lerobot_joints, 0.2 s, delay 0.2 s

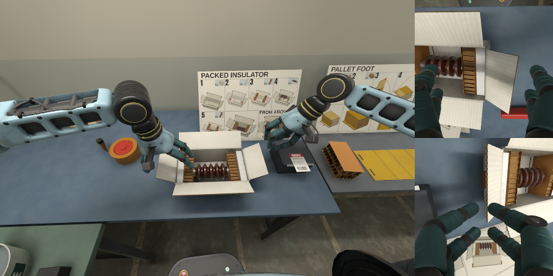R joints 84 75 -86 109 110 -75 -56, 441 -257 987, 1 43 -90, 7 90 43, 10, tips 19 -13 130, 19 13 130, -19 13 130, -19 -12 130. L joints 96 41 -95 117 96 -80 -19, 396 77 992, -1 -14 -99, 7 99 -14, 112, tips 18 66 131, 19 -66 131, -19 -66 131, -19 66 131. Torso joints 713. Base. Head -6 50. Camera 129 -10 1409, 64 -7 -77, -10 -99 0
{"right_j1.pos": 84.4, "right_j2.pos": 75.3, "right_j3.pos": -86.2, "right_j4.pos": 108.6, "right_j5.pos": 109.8, "right_j6.pos": -74.7, "right_j7.pos": -55.8, "right_grip.pos": 9, "right_thumb_x.pos": 18.6, "right_thumb_y.pos": -13.5, "right_thumb_z.pos": 130.5, "right_index_x.pos": 18.6, "right_index_y.pos": 12.7, "right_index_z.pos": 129.9, "right_middle_x.pos": -18.6, "right_middle_y.pos": 12.7, "right_middle_z.pos": 129.9, "right_ring_x.pos": -18.6, "right_ring_y.pos": -12.1, "right_ring_z.pos": 130.1, "left_j1.pos": 96.3, "left_j2.pos": 41.4, "left_j3.pos": -94.8, "left_j4.pos": 117.3, "left_j5.pos": 96.4, "left_j6.pos": -79.6, "left_j7.pos": -18.7, "left_grip.pos": 100, "left_thumb_x.pos": 18.2, "left_thumb_y.pos": 66.0, "left_thumb_z.pos": 131.1, "left_index_x.pos": 18.6, "left_index_y.pos": -65.7, "left_index_z.pos": 131.2, "left_middle_x.pos": -18.6, "left_middle_y.pos": -65.9, "left_middle_z.pos": 131.2, "left_ring_x.pos": -18.6, "left_ring_y.pos": 66.3, "left_ring_z.pos": 130.9, "t1.pos": 713.0, "forward.pos": 0.0, "left.pos": 0.0, "turn_left.pos": 0.0, "pan.pos": -6.0, "tilt.pos": 49.9}

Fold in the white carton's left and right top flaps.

{"right_j1.pos": 81.2, "right_j2.pos": 78.4, "right_j3.pos": -86.4, "right_j4.pos": 107.7, "right_j5.pos": 112.9, "right_j6.pos": -70.1, "right_j7.pos": -62.1, "right_grip.pos": 11, "right_thumb_x.pos": 18.6, "right_thumb_y.pos": -14.4, "right_thumb_z.pos": 131.4, "right_index_x.pos": 18.6, "right_index_y.pos": 13.6, "right_index_z.pos": 130.8, "right_middle_x.pos": -18.6, "right_middle_y.pos": 13.6, "right_middle_z.pos": 130.8, "right_ring_x.pos": -18.6, "right_ring_y.pos": -13.8, "right_ring_z.pos": 131.1, "left_j1.pos": 96.3, "left_j2.pos": 41.2, "left_j3.pos": -94.8, "left_j4.pos": 117.1, "left_j5.pos": 96.4, "left_j6.pos": -79.7, "left_j7.pos": -18.7, "left_grip.pos": 100, "left_thumb_x.pos": 18.3, "left_thumb_y.pos": 65.9, "left_thumb_z.pos": 131.2, "left_index_x.pos": 18.6, "left_index_y.pos": -66.1, "left_index_z.pos": 131.0, "left_middle_x.pos": -18.6, "left_middle_y.pos": -66.3, "left_middle_z.pos": 131.0, "left_ring_x.pos": -18.6, "left_ring_y.pos": 66.3, "left_ring_z.pos": 131.0, "t1.pos": 713.0, "forward.pos": 0.0, "left.pos": 0.0, "turn_left.pos": 0.0, "pan.pos": -6.0, "tilt.pos": 49.9}
